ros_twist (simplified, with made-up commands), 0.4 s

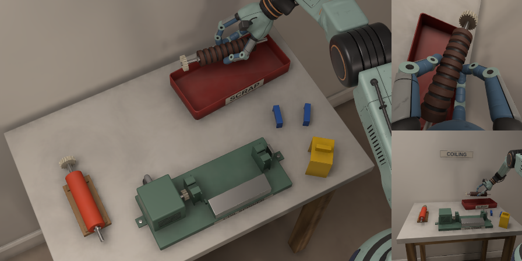R 482 -478 915, 60 38 -70, 57 -82 4, 28, tips 0 -37 148, 7 13 143, -4 13 142. Base. Camera 284 392 2109, 14 -45 -88, -96 -29 -1

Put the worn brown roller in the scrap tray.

twist: {linear: {x: 0.003, y: 0.005, z: -0.085}, angular: {x: 0.00, y: 0.00, z: 0.02}}
gripper: {position: 0.013}
thumb: {thumb_x: 0.000, thumb_y: 0.000, thumb_z: 0.000}
index: {index_x: 0.000, index_y: 0.000, index_z: 0.000}
middle: {middle_x: 0.000, middle_y: 0.000, middle_z: 0.000}
cmd_vel: {linear: {x: 0.000, y: 0.000}, angular: {z: 0.000}}
